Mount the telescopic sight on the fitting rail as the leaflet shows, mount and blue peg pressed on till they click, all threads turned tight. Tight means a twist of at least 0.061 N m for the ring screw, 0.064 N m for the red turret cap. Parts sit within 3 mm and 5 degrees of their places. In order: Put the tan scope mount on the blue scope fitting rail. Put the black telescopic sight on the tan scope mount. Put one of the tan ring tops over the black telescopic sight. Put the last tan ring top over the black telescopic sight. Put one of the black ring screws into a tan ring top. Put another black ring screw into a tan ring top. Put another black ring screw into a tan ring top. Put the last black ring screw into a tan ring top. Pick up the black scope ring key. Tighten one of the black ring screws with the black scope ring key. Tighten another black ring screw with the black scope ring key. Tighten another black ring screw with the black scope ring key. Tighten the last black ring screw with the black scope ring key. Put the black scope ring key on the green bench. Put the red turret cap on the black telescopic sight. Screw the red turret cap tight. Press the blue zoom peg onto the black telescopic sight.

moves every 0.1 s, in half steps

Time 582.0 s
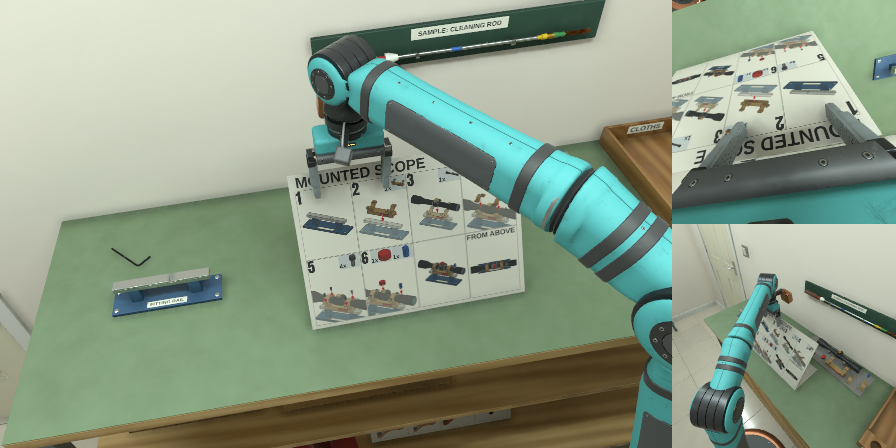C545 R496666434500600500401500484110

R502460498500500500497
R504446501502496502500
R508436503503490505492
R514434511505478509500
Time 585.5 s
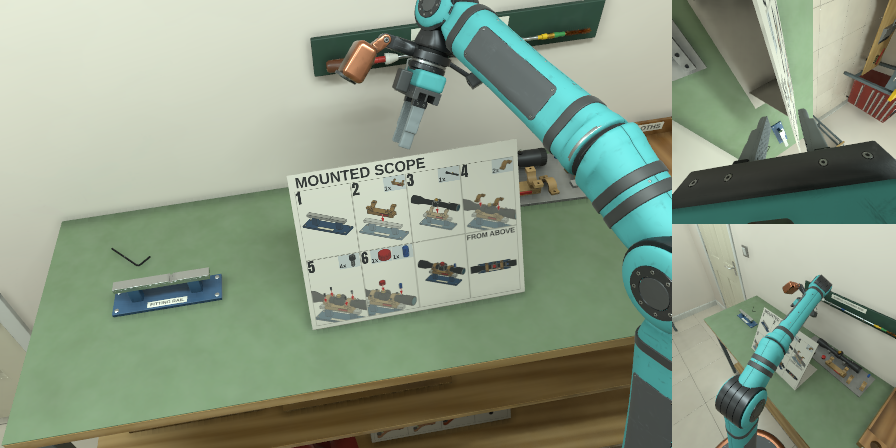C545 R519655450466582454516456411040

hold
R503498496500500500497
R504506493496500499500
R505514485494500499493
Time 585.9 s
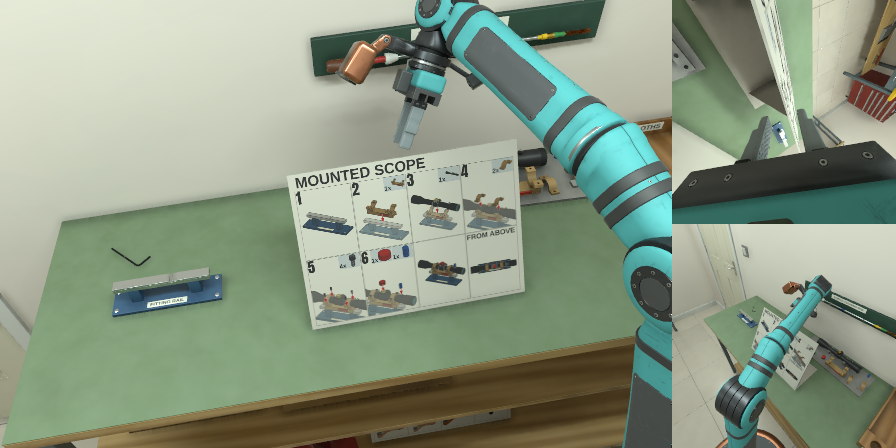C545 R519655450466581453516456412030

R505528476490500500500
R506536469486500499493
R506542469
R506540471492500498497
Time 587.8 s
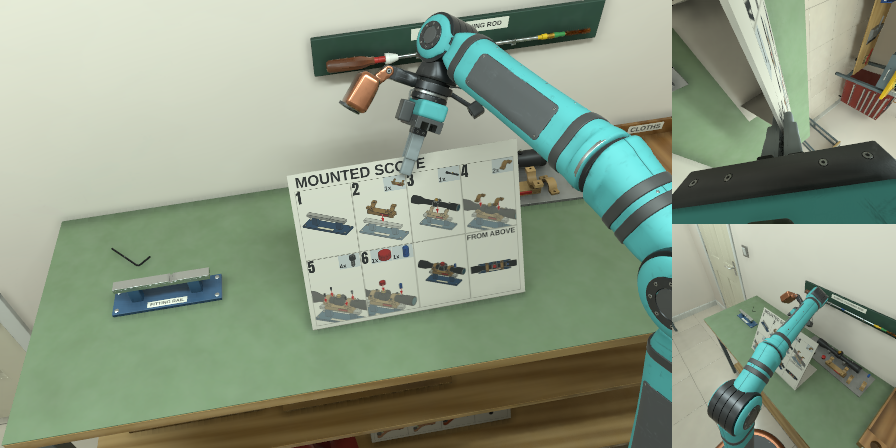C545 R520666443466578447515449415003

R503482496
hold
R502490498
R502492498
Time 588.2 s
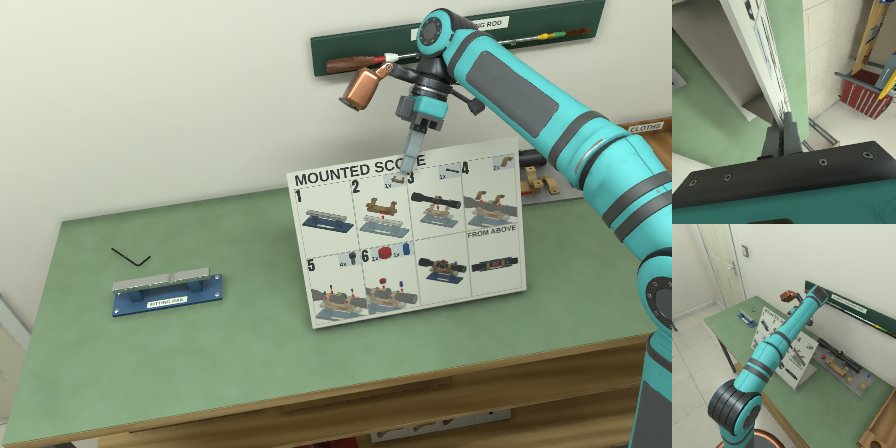C545 R520664443467578447515449415003

hold
hold
hold
R499496494
R498496487
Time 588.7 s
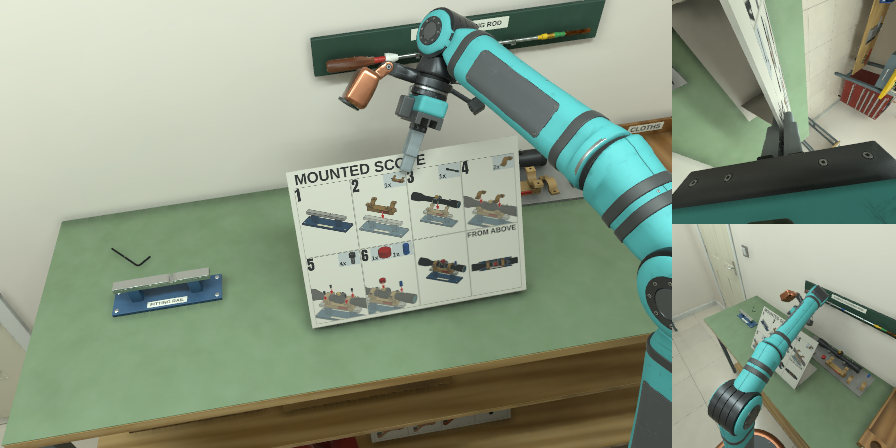C545 R520664443467578447515449415003

R493496476
R489496465
R484496450
R480494439498498500500
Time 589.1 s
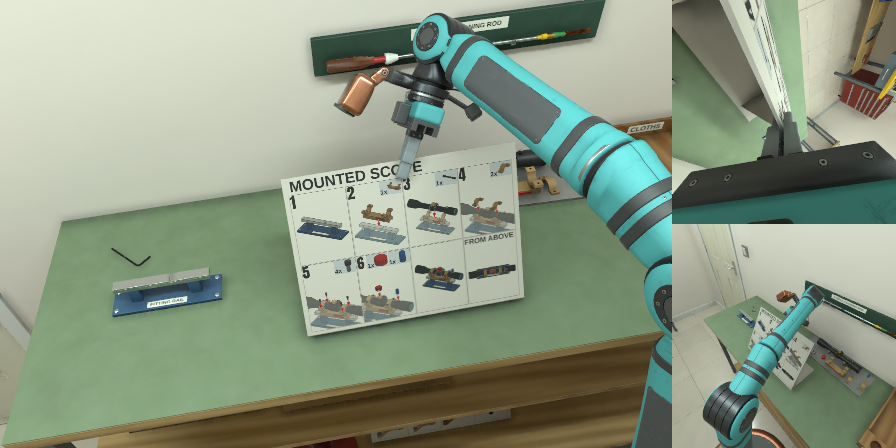C545 R518664439466578447515449415003

R475494430
R474496427
R473496423
R474496421
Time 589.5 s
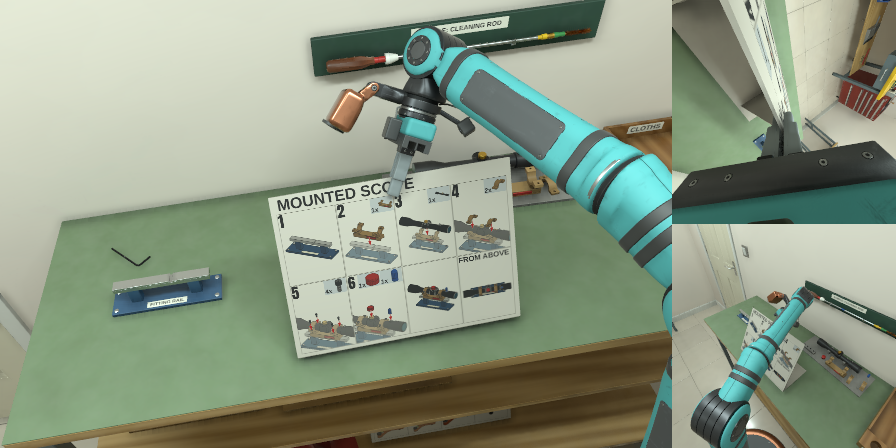C545 R513664428467578447516449416003

R473496425
R476498430
R480500441
R486502452
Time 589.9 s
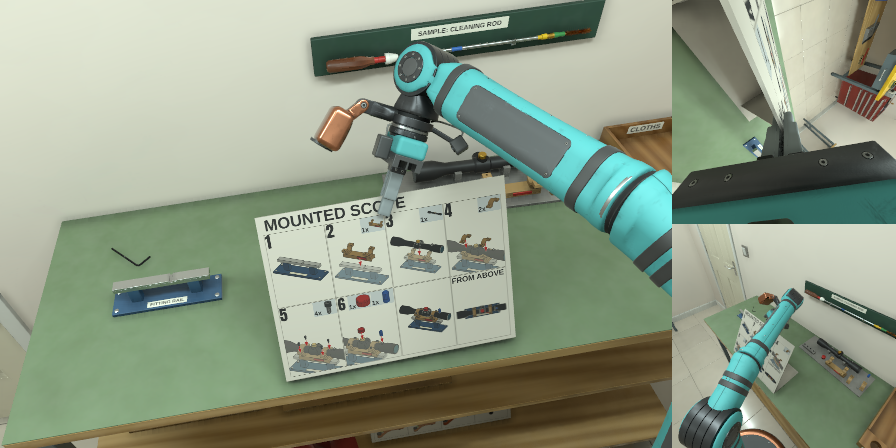C545 R509664415467578447516449416003

R491504465
R494506478
R499504487
R499502494
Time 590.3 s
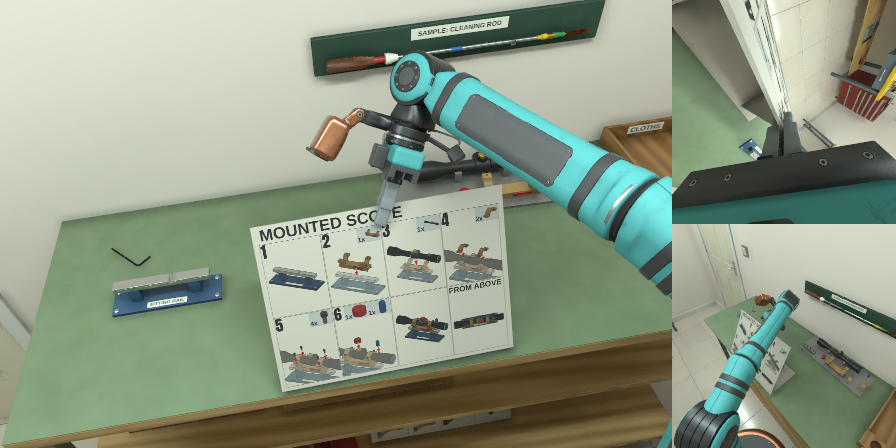C545 R507665412467578447516449416003

R501500496
hold
hold
R502500498500500500517
hold
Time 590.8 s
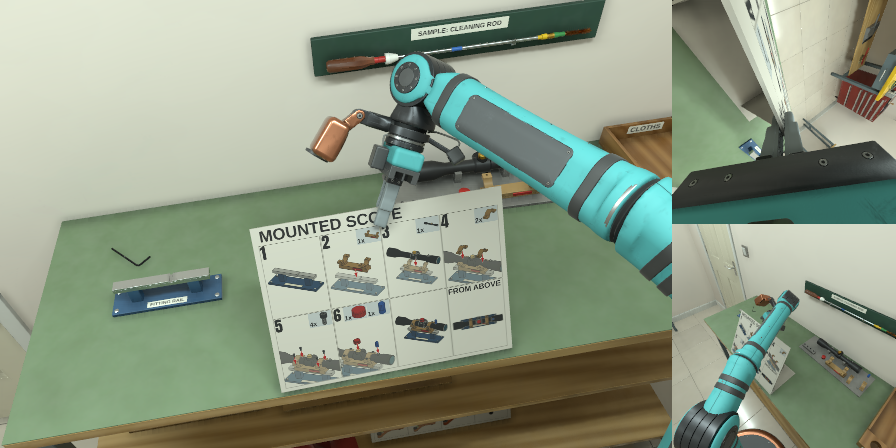C545 R507666412467578447516449415015

hold
hold
R502492500500500500505
R502486502
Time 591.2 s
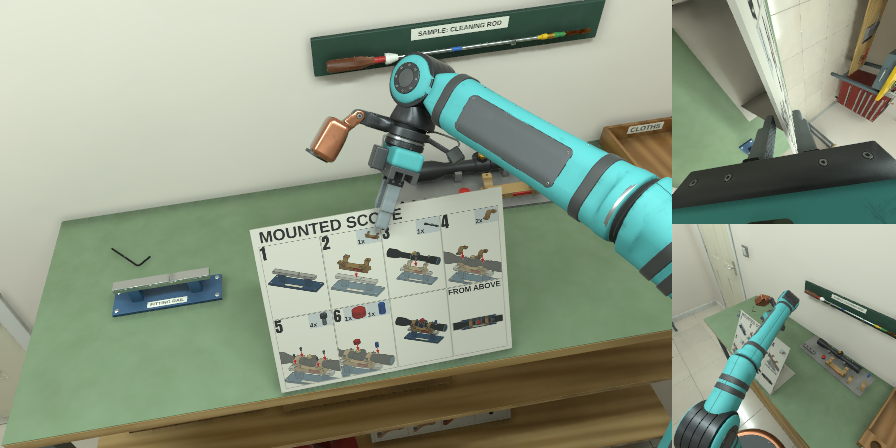C545 R507666412467578447516449416025

R500474510500500500511
R500460520
R498448530504500501504
R496440536510500502500
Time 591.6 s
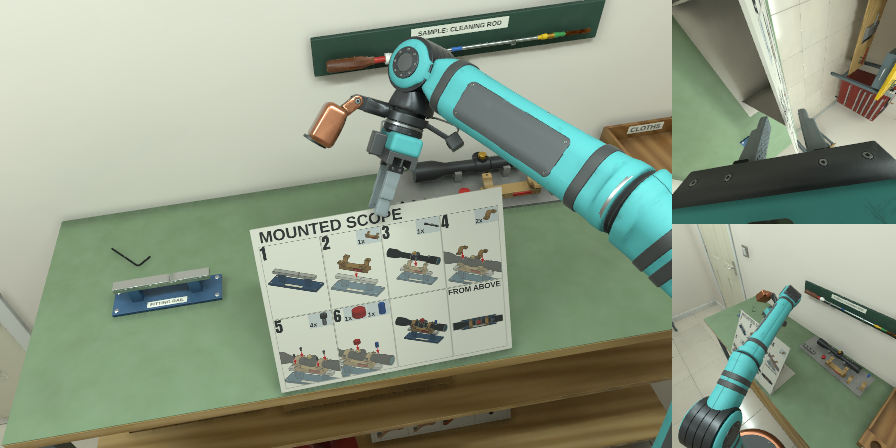C545 R507660416467578447516450415040

R495440534514502503500
R496450528514502503500
R498464518510500502500
R500480510506500501500
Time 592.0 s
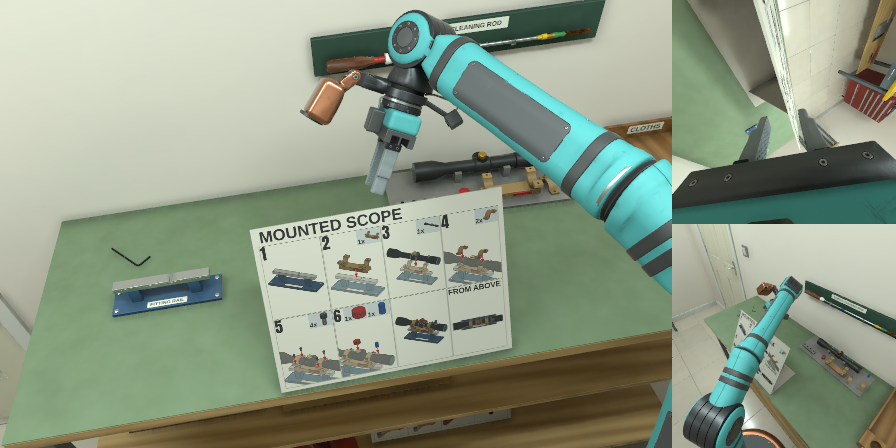C545 R506653420466581453516456412040

hold
hold
hold
R504490499
R504480499
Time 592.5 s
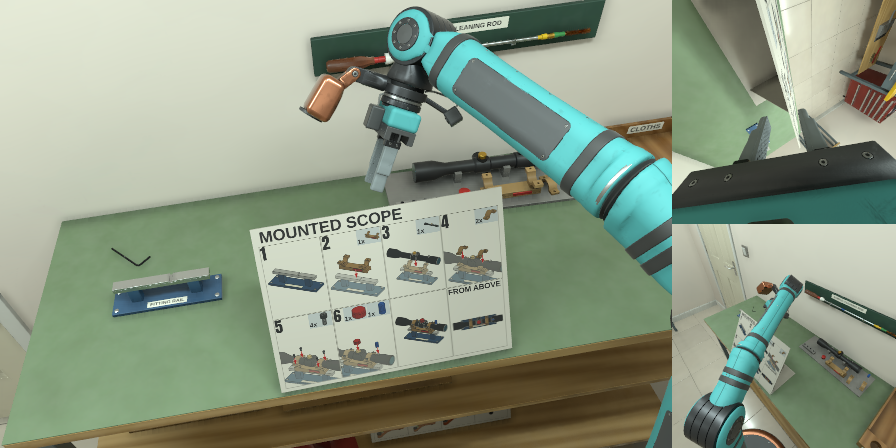C545 R506652421466582453516456412040

R506464501
R507452504
R520450514502500498500
R535458528507500495503
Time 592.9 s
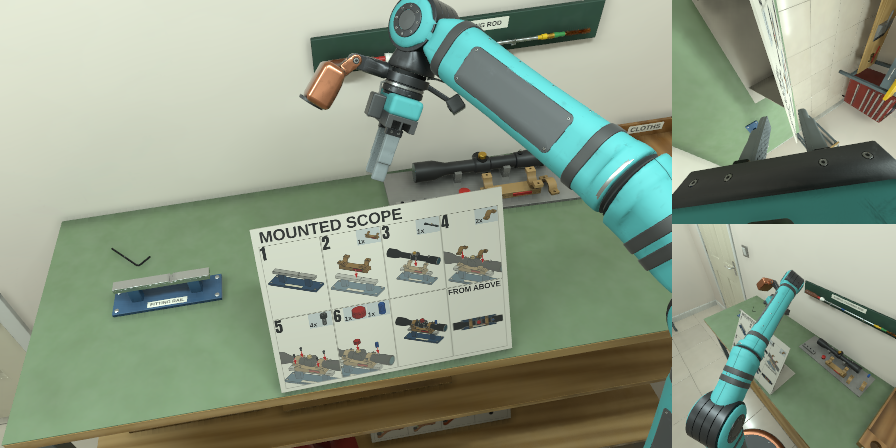C545 R507646421466582454516457411040

R558480546510500492500
R577506562514500489500
R597538580517500487500
R610560591519498485504
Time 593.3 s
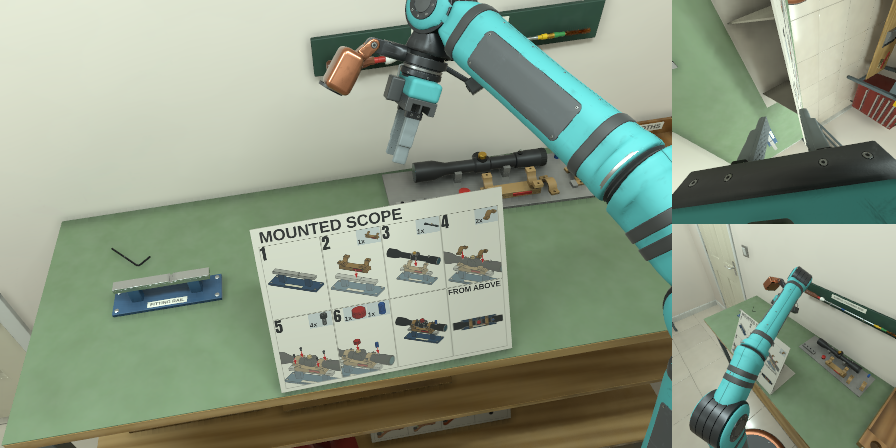C545 R517646430470586459514462409043

R619574599521498483500
R623580603521498481500
R626582604523498481500
R624582605525496481504
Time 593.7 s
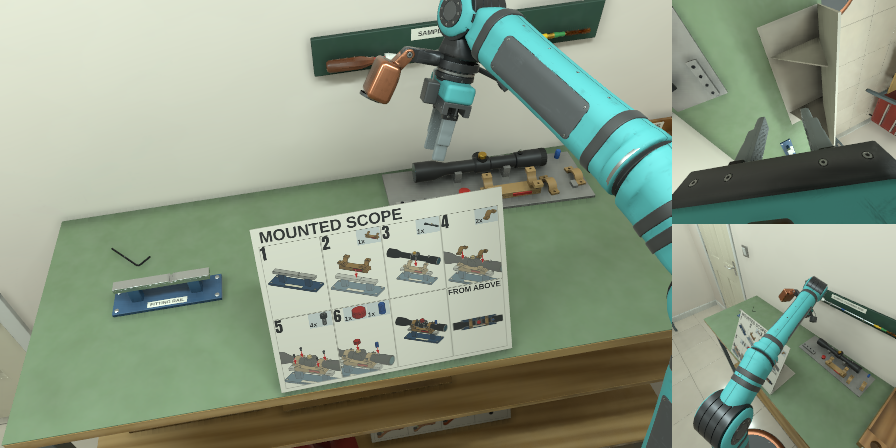C545 R535658447478592469512471405047

R625582606524496483500
R625582607524496483500
R625582607524496483500
R624584606524494483504
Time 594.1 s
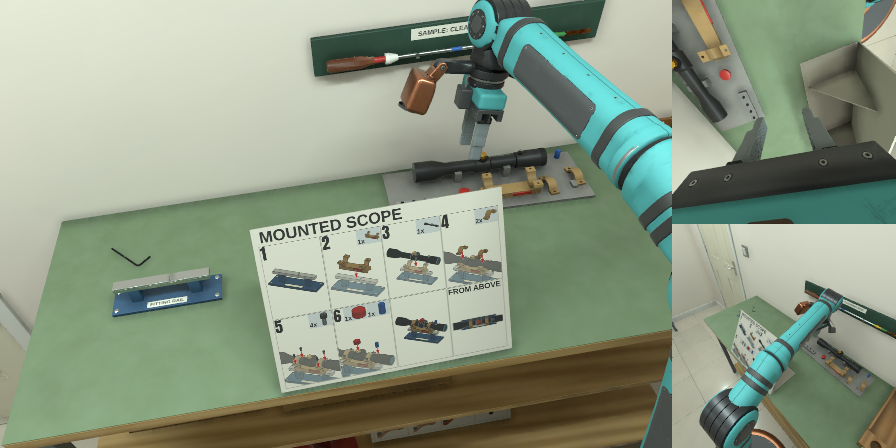C545 R554671463487597480511482402051

R622584604526494483500
R618584601526494483500
R607586591524494485500
R590588579520494488500
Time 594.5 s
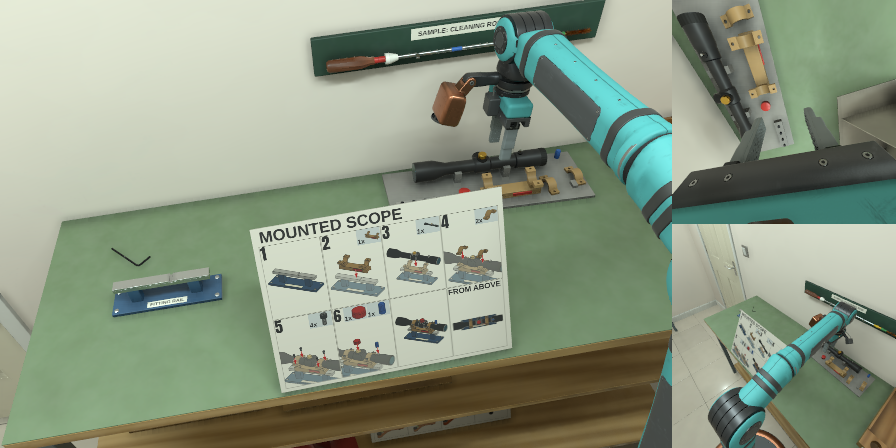C545 R573684480495600493513493401055

R568584560515496492500
R549574541511496494500
R529558523
R515542510
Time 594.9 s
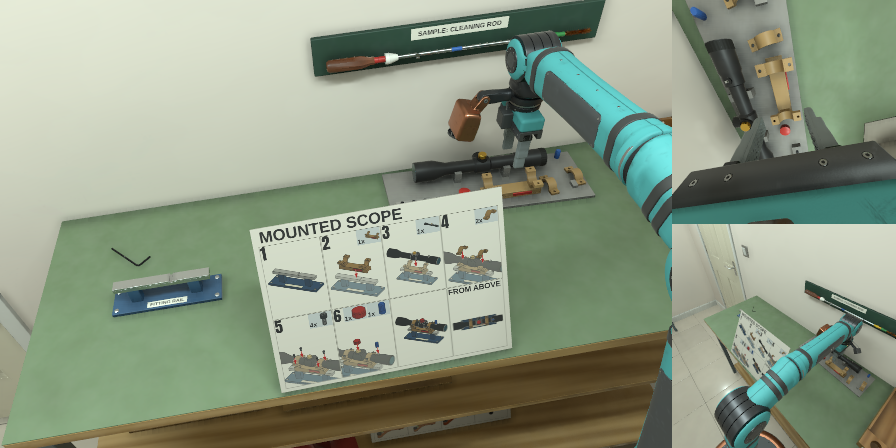C545 R582697488499600499515499401055

R506524503
hold
hold
R500500498
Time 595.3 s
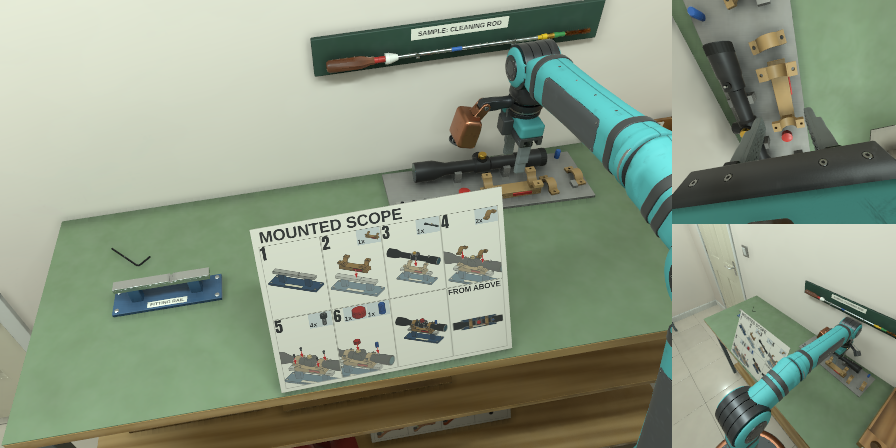C545 R583700488500600500516500401055

hold
hold
hold
hold
R498498498
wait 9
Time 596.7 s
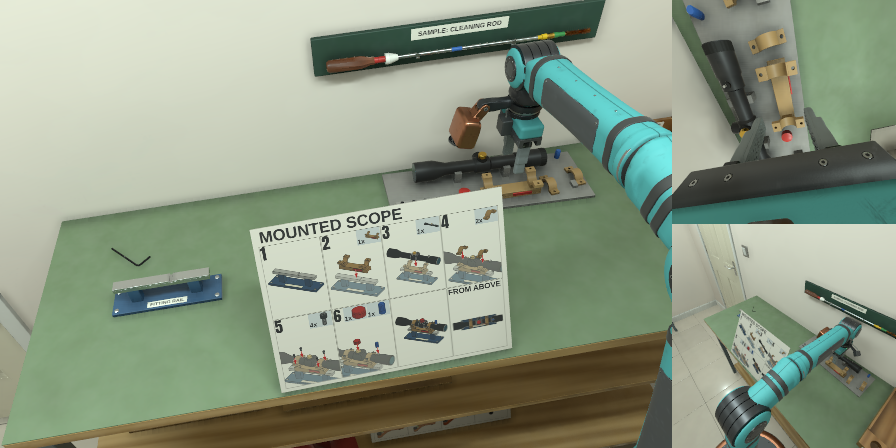C545 R582700488500600500516500401055

R498508498
R498522498
R496548497500502500500
R494568499500504500500
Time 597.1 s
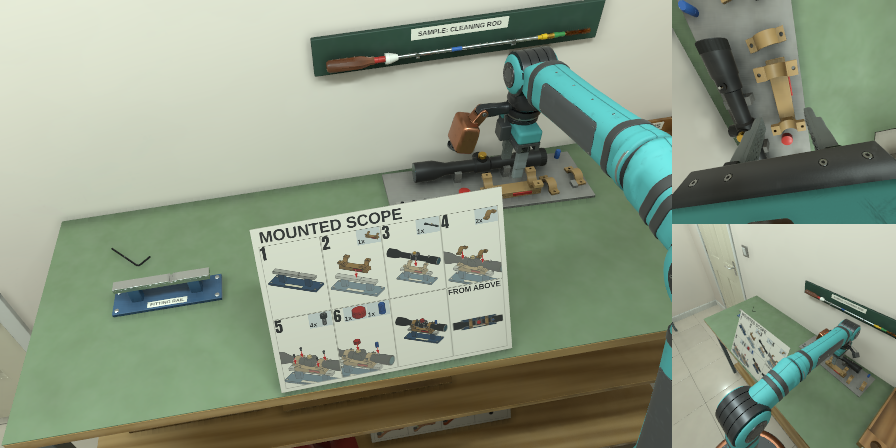C545 R582705488500600500515500401055

R494582497
R494584497502504500500
R496574497
R496558497
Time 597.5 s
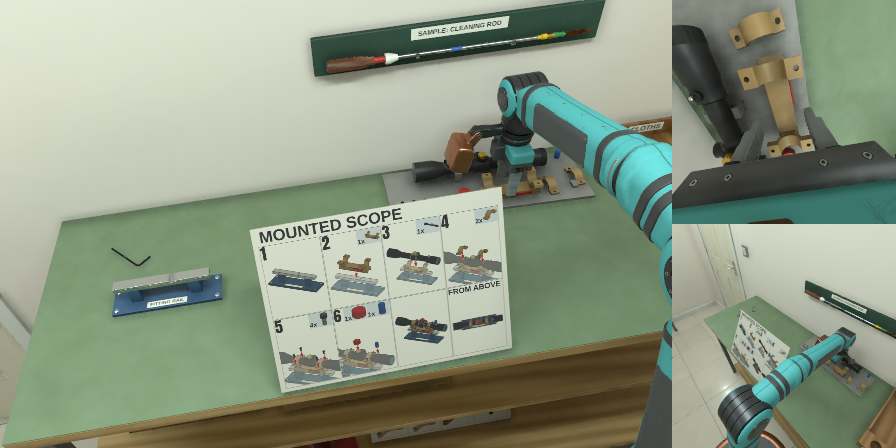C545 R581716488500600500513500401055

R498540498
R500524498500500500500
hold
hold
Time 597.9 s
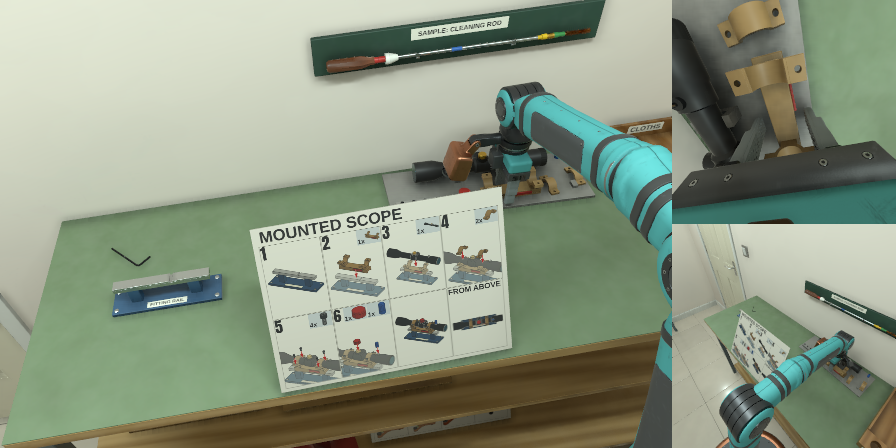C545 R581722488500600500513500401055

hold
R500498498
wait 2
R500498498500500500460
R500498498500500500460
R500498498500500500460
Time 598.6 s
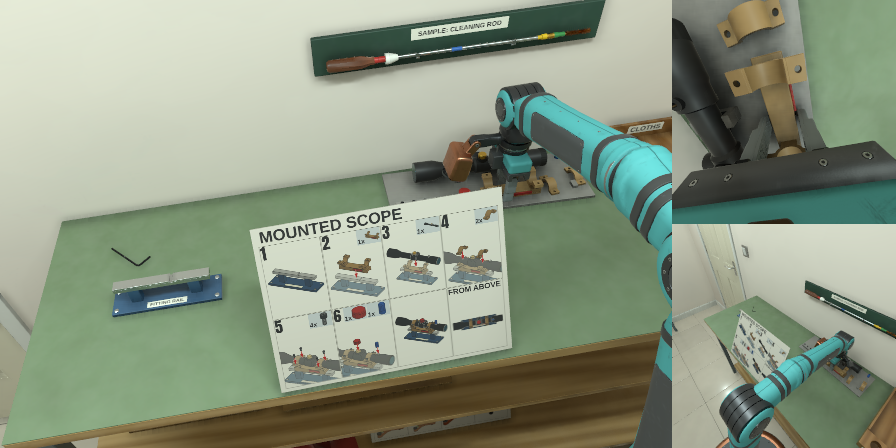C545 R581722488500600500513500401030

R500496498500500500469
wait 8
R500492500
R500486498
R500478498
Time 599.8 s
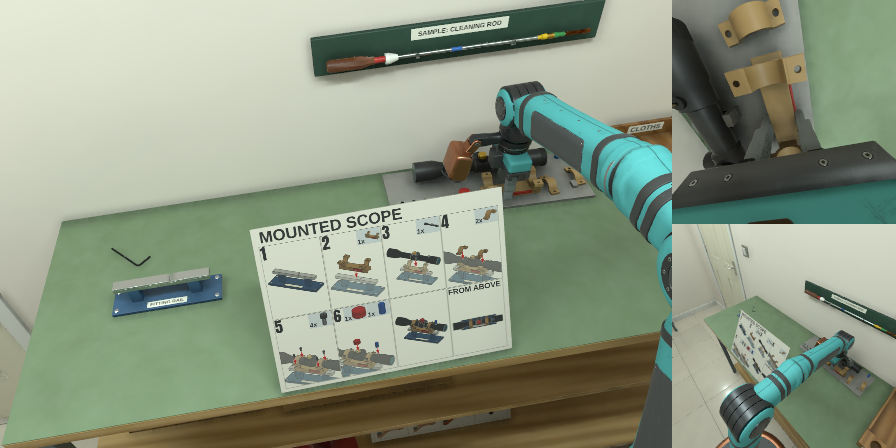C545 R581722488500600500513500401031

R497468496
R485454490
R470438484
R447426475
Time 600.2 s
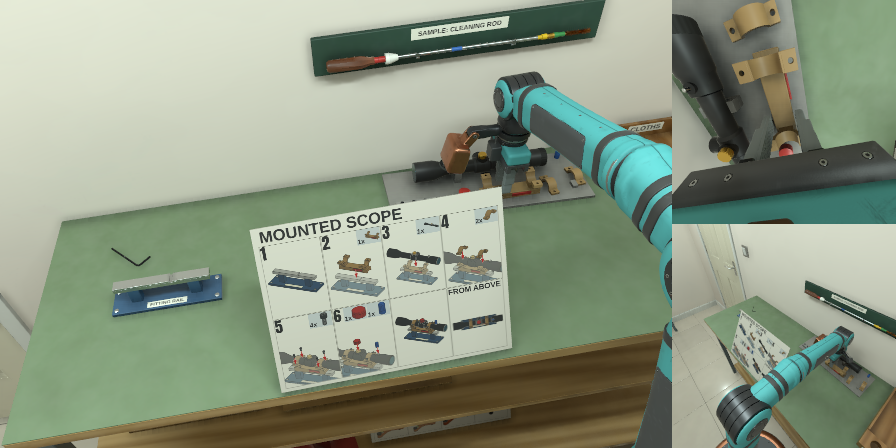C545 R578714487500600500513500401031

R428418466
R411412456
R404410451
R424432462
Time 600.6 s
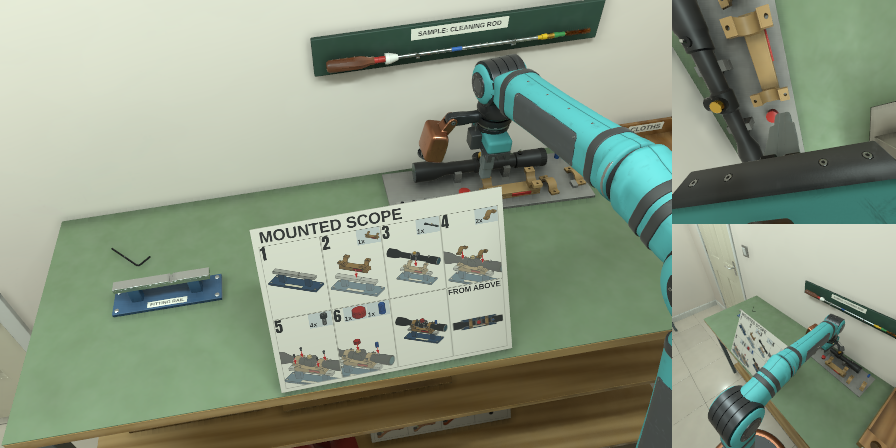C545 R565701480500600500513500401000

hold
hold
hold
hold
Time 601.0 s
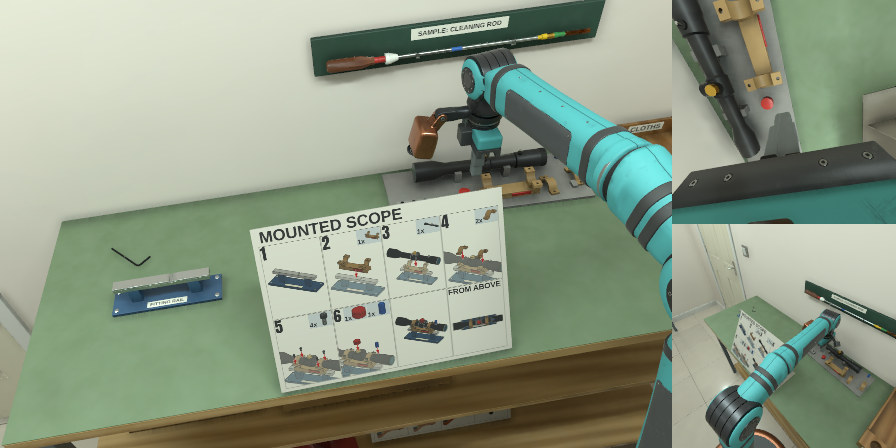C545 R561698479500600500513500401000

R508500501500500500510
R517502506500500500518
R533508512
R548514520500500500520
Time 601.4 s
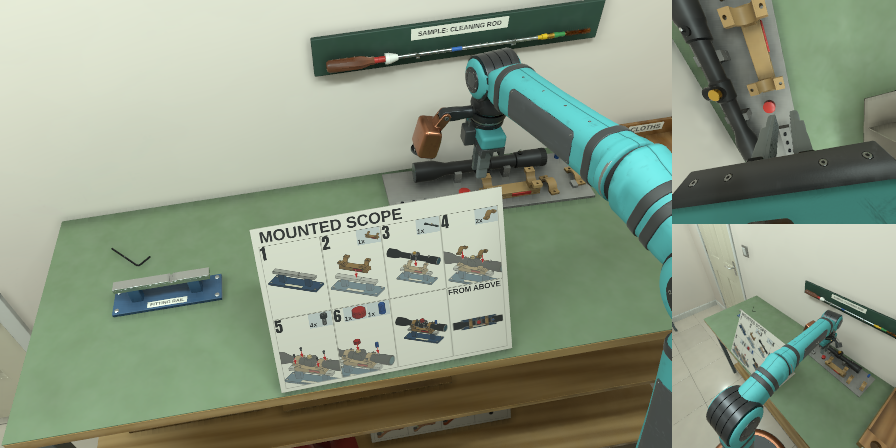C545 R564699480500600500513500401028

R563518527
R574522532500500500513
R576522532
R571520530500500500505
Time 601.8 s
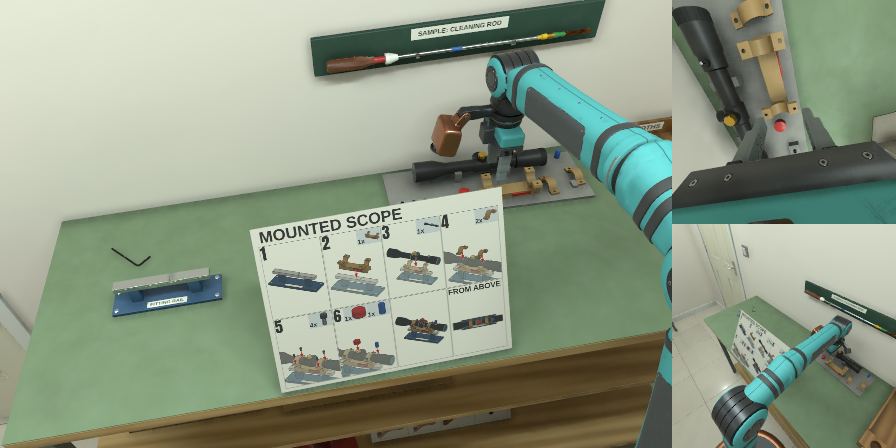C545 R573702485500600500513500401051

R556514522
R540510515
hold
hold
